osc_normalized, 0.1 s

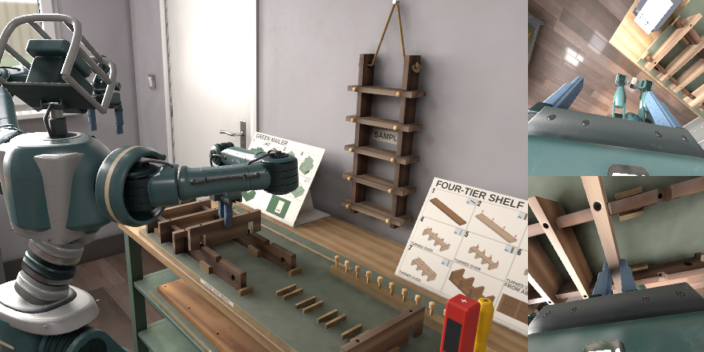R 389 -226 123, 1 -1 -100, -40 -91 0, 15. L 408 254 356, 0 0 -100, 0 -100 0, 110. Base. Camera -692 -939 643, 84 46 -28, 48 -88 0

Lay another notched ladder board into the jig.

[0.004, -0.002, -0.073, 0.000, 0.000, 0.000, 0.85, 0.000, 0.000, 0.000, 0.000, 0.000, 0.000, -1.00, 0.000, 0.000, 0.000]
